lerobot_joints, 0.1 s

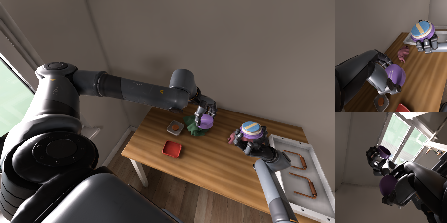R joints 23 15 -19 54 -36 108 -86, 509 -83 325, 0 36 93, -54 79 -31, 63, tips 16 8 124, 27 88 125, 6 88 124, -14 43 56. L joints 57 77 -63 134 60 -52 60, 502 90 298, -11 -19 -97, -92 38 3, 64, tips 18 -7 124, 27 -86 125, 6 -87 125, -16 -81 121. Torso joints 764. Camera 117 43 719, 59 35 -73, 52 -86 0
{"right_j1.pos": 23.4, "right_j2.pos": 14.6, "right_j3.pos": -19.1, "right_j4.pos": 53.7, "right_j5.pos": -36.4, "right_j6.pos": 108.2, "right_j7.pos": -85.9, "right_grip.pos": 66, "right_thumb_x.pos": 16.4, "right_thumb_y.pos": 8.0, "right_thumb_z.pos": 123.6, "right_index_x.pos": 27.3, "right_index_y.pos": 87.5, "right_index_z.pos": 124.5, "right_middle_x.pos": 5.6, "right_middle_y.pos": 88.0, "right_middle_z.pos": 124.5, "right_ring_x.pos": -13.5, "right_ring_y.pos": 42.6, "right_ring_z.pos": 56.0, "left_j1.pos": 56.8, "left_j2.pos": 76.9, "left_j3.pos": -63.3, "left_j4.pos": 134.1, "left_j5.pos": 60.2, "left_j6.pos": -52.0, "left_j7.pos": 60.4, "left_grip.pos": 66, "left_thumb_x.pos": 18.2, "left_thumb_y.pos": -6.5, "left_thumb_z.pos": 123.6, "left_index_x.pos": 27.2, "left_index_y.pos": -86.2, "left_index_z.pos": 124.6, "left_middle_x.pos": 5.6, "left_middle_y.pos": -87.5, "left_middle_z.pos": 124.6, "left_ring_x.pos": -15.6, "left_ring_y.pos": -80.8, "left_ring_z.pos": 120.9, "t1.pos": 763.9}

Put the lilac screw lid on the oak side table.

{"right_j1.pos": 23.1, "right_j2.pos": 14.6, "right_j3.pos": -19.1, "right_j4.pos": 54.1, "right_j5.pos": -36.5, "right_j6.pos": 108.1, "right_j7.pos": -85.9, "right_grip.pos": 50, "right_thumb_x.pos": 20.2, "right_thumb_y.pos": 46.1, "right_thumb_z.pos": 115.5, "right_index_x.pos": 26.3, "right_index_y.pos": 68.5, "right_index_z.pos": 122.9, "right_middle_x.pos": 4.6, "right_middle_y.pos": 67.2, "right_middle_z.pos": 120.5, "right_ring_x.pos": -13.4, "right_ring_y.pos": 42.6, "right_ring_z.pos": 55.9, "left_j1.pos": 55.5, "left_j2.pos": 74.8, "left_j3.pos": -68.8, "left_j4.pos": 130.2, "left_j5.pos": 61.8, "left_j6.pos": -42.7, "left_j7.pos": 41.8, "left_grip.pos": 51, "left_thumb_x.pos": 21.7, "left_thumb_y.pos": -38.7, "left_thumb_z.pos": 119.5, "left_index_x.pos": 25.2, "left_index_y.pos": -66.7, "left_index_z.pos": 122.7, "left_middle_x.pos": 5.6, "left_middle_y.pos": -76.1, "left_middle_z.pos": 122.5, "left_ring_x.pos": -15.8, "left_ring_y.pos": -80.6, "left_ring_z.pos": 120.8, "t1.pos": 764.9}
